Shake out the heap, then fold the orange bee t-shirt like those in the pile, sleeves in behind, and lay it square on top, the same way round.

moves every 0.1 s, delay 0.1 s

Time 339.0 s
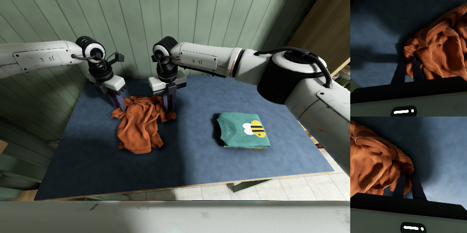C554 R492618350500600500592500539019e553542309 L437618351500600500591500458018e393531294 E500554

R500503500500500500496 L499504500500499500497
L500504499
L501504499500500500500
L501504499500500500492
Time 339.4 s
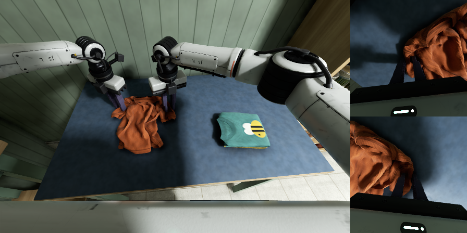C554 R492618350500600500592500539016e553542308 L437618351500600500591500458023e392531294 E500554

hold
L499504500
R500503500500500499494 L499504500500500501495
hold
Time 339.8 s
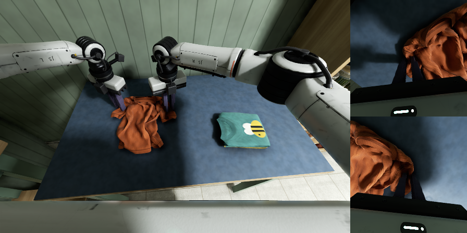C554 R491618350500600500592500539009e553542309 L437618351501600500591500458010e392531294 E500554

R500504500 L499504500
hold
R500503500499500500497 L499504500500500500497
L500504500
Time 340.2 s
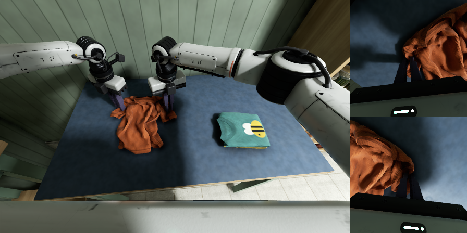C554 R491618350500600500592500539004e553542309 L437618351500600500591500458004e393531294 E500554

R500503500500500500504 L500504500500500500504
hold
R500503500500500499495 L500504500500500501495
hold
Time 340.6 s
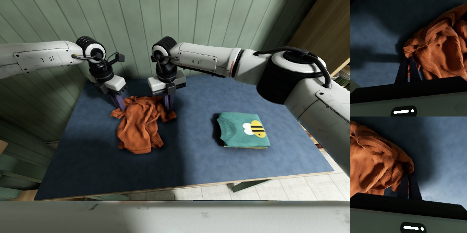C554 R491618350500600500592500539006e553542309 L438618351500600500591500458006e393531294 E500554

L500505499500500500500
L500504499
R499503499
hold
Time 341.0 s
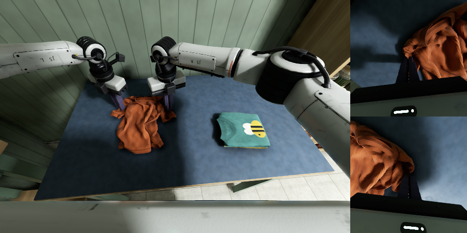C554 R491618350501600500592499539003e552542308 L438618351500600500591500458003e393531294 E500554

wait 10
R500503500499499501500 L499503500500501500500
R500503500499498501500 L499503500500502500500
R501502499500496501500 L499502499500504500500
R501500499500494501500 L499501499500506500500
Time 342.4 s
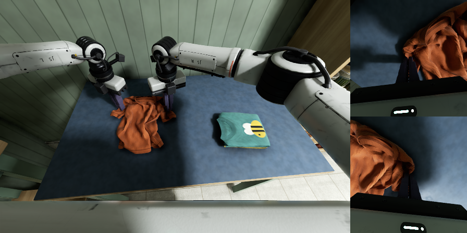C554 R491618350500600500592500540003e553542308 L438618351500600501590500457003e392531294 E500554

R502499500500492501500 L499500500500507499500
R502497500500491501500 L499498500500509498500
R502496500500490501500 L499496499501511498500
R502495500501488502500 L499495499501512499500
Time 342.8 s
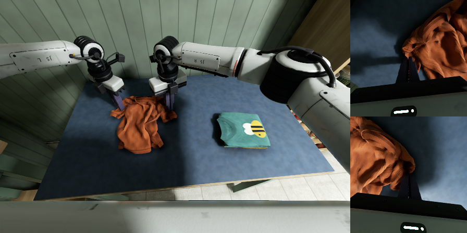C554 R492618350498600500586502550003e555541308 L437618350502600500585498447003e391531293 E500554

R502494499501487502500 L498494500501513498500
R502493499501486502500 L498493500501514498500
R502492499501486503500 L498493500501514498500
R502492499501485503500 L499492499501515498500
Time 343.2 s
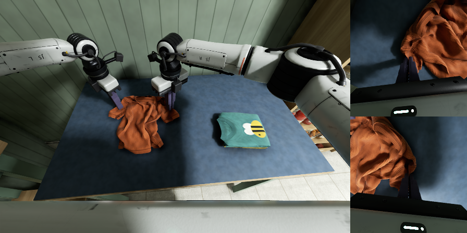C554 R493615349495600501575503566003e559540309 L437615350505600502573497432003e389531291 E500554

R502492499501485503500 L499491499501516497500
R502491499501484503500 L498490499501516497500
R503490499502484502500 L497490499502516497500
R502489499502484502500 L498489499502516497500
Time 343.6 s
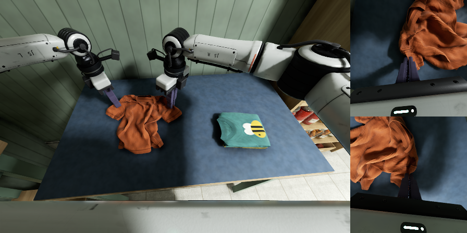C554 R494611349491600501557504582003e564539309 L436611350509600502555496416003e387530289 E500554

R502488499502485503500 L498489499502515498500
R503487498502485503500 L498488499502515498500
R503487498503486503500 L498487499503515497500
R502487498503486502500 L498487499503514497500
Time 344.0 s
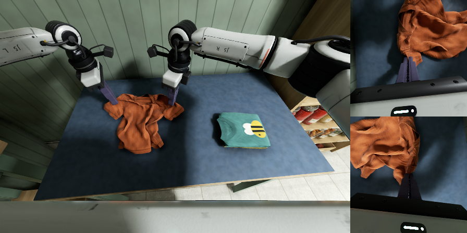C554 R495606348486599502536503593003e569537308 L435606349514599502533498406003e384529286 E500554

R502486498502487502500 L498486498502513497500
R502485497502488502500 L498485498502513498500
R503484497503490502500 L498484498503511498500
R502484497503491502500 L498483499503510498500
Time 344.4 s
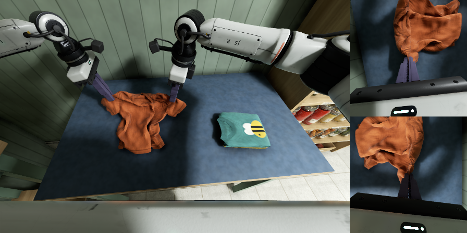C554 R496599347482598503517500599003e573535308 L434600349518598503513501401003e381528283 E500554

R501483497502492502500 L497483498502509498500
R501483497501493502500 L498483498501507498500e496493494
R501482497501495502500 L499482498501505498500e497491495
R501480496501498502500 L498480497501503498500
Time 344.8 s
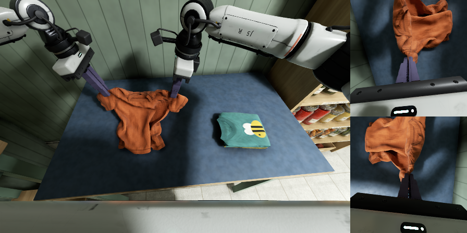C554 R496592346478598504505497600003e577532307 L433592348522597504500504400003e379526281 E500554

R501472491501499502500 L499473492501502498500
R501464485 L499465487
R502462484501500501500 L500462485500500499500
R501464485 L500464485500501498500
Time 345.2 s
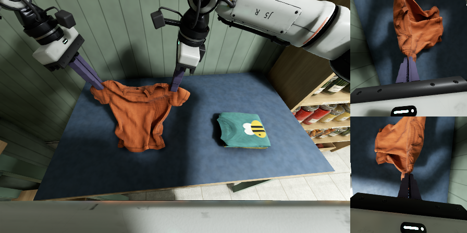C554 R497580342476597506503495600003e580527306 L433580344525597505496506400003e377522277 E500554

R501466486500500501500 L500466486500501498500
R501467486500500502500 L499467487
R502469486 L500469488500500499500
R501471488500500501500 L500470489501501499500
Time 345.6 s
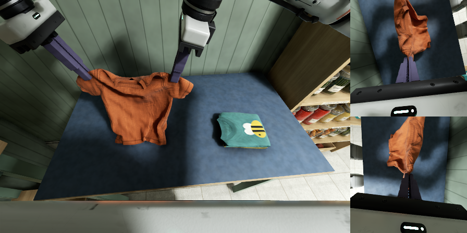C554 R497564336473596507503494600003e583520304 L433564338527596506496507400003e375518273 E500554

R500473489501500501500 L499473489500501499500
R501475489 L499475490500501499500e499490494
R501476490500500501500 L500476491
R501478491500500501500 L500478491500500499500
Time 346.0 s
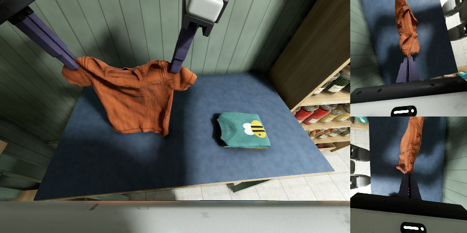C554 R498552331472596508504493600003e583514303 L432552334529596506495508400003e374515271 E500554

R501480492 L500480492
R500481492 L500482493500500499500
R500484493500500501500 L500483494
R500486494 L500485494
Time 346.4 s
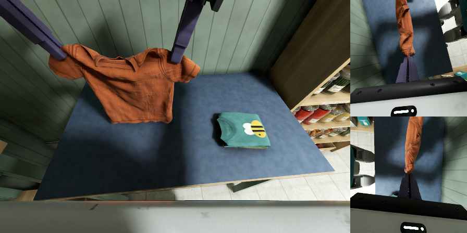C554 R498542327471595508504493600003e583509301 L432542330530595507496508400003e375512270 E500554

R501488495 L500488495500501499500
R500489495501500500500 L500490496
R500491496 L500492497
R500493497 L500493497
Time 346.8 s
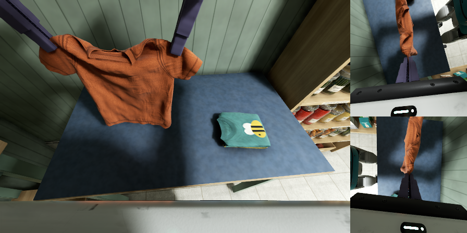C554 R498537324470595509504492600003e583506300 L432537328531595506495508400003e375510269 E500554

R500496499 L500495498501500500500
R500498499
L500499500
hold
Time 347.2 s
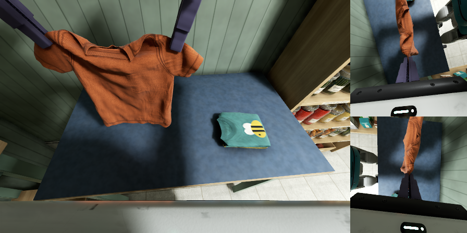C554 R499534323470595509504492600003e583505300 L432535327531595507495509401003e375510269 E500554

hold
hold
hold
hold
